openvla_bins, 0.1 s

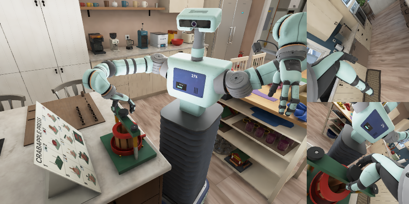R -138 45 763, 0 87 50, 94 -17 31, 58, tips 13 4 105, 18 75 105, 3 75 105. L 340 -1 456, -1 87 49, 26 -48 84, 81, tips 13 10 103, 18 -89 104, 3 -90 105. Base. Camera 644, 1 -87 -49

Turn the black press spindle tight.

129 128 127 128 95 109 186 128 128 128 128 128 128 128 128 128 128 128 128 128 128 128 255 128 128 128 128 128 128 128 128 128 128 128 128
